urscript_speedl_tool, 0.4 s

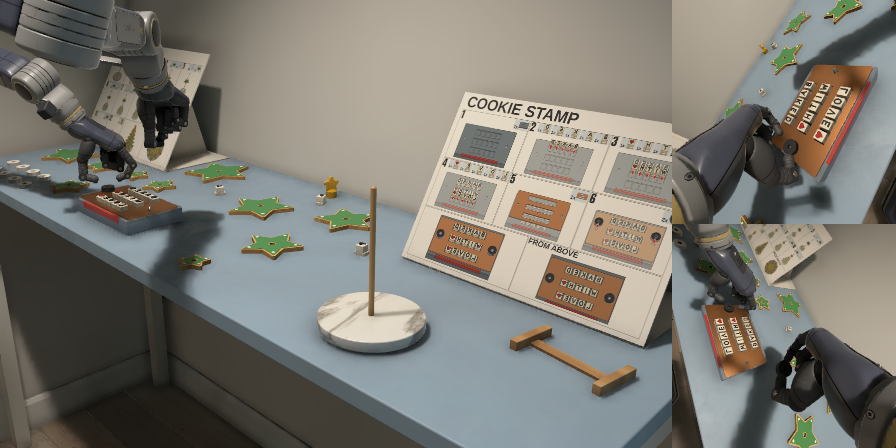R -316 311 1248, -1 100 -1, 9 1 100, 11, tips 18 28 107, 18 64 108, 6 45 63, -10 43 56, -22 42 51. L -461 422 1397, 0 100 0, -98 0 -22, 20, tips 18 -22 107, 17 -70 108, 6 -45 64, -10 -42 57, -22 -41 51. Base. Camera 473, 0 34 94, 100 0 0

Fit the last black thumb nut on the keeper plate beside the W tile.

speedl(in_tool([0.076, 0.060, 0.215, 0.00, -0.01, 0.31]), a=5) # right
rq_move(255) # right
set_thumb([0.000, 0.000, 0.000]) # right
set_index([0.000, 0.000, 0.000]) # right
set_middle([0.000, 0.000, 0.000]) # right
set_ring([0.000, 0.000, 0.000]) # right
set_little([0.000, 0.000, 0.000]) # right
speedl(in_tool([-0.035, 0.022, -0.079, 0.00, 0.00, -0.46]), a=5) # left
rq_move(198) # left
set_thumb([0.000, 0.000, 0.000]) # left
set_index([0.000, 0.000, 0.000]) # left
set_middle([0.000, 0.002, 0.017]) # left
set_ring([0.000, 0.006, 0.014]) # left
set_little([0.002, 0.003, 0.013]) # left
set_base([0.000, 0.000, 0.000])
